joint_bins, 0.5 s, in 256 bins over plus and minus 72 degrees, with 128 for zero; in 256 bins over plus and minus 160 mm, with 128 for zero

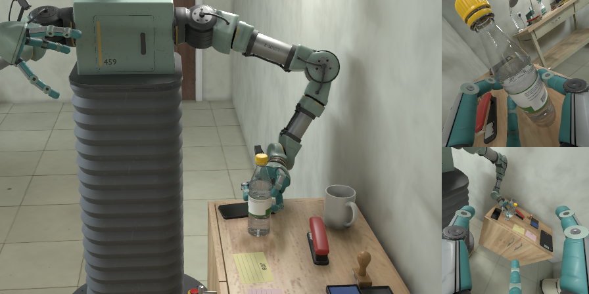R joints 68 37 -28 95 -93 108 -158, 471 -108 473, -14 91 -39, 99 13 -4, 142, tips 0 -82 147, 71 41 147, -71 41 147. L joints 49 72 -117 106 -65 -73 -98, 439 362 97, 95 -31 -8, -31 -95 0, 52, tips 0 49 147, 18 -19 143, -18 -19 143. Torso joints 433. Camera 1843 121 815, -92 8 -38, 8 100 1

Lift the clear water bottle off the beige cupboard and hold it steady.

128 128 128 128 128 128 128 255 128 128 128 128 128 128 128 128 128 128 128 128 128 128 128 128 52 128 119 125 121 133 124 134 133 125 128
